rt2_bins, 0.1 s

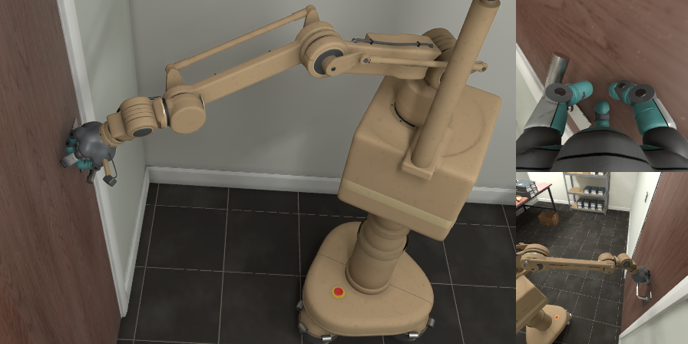R 712 619 1145, 68 31 -67, 61 28 74, 26, tips 0 -26 119, 19 11 118, -19 11 118. Camera -27 1344 2272, 23 -61 -76, -90 -43 7

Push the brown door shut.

0 128 128 128 128 128 128 188 128 128 128 128 129 128 128 128 128
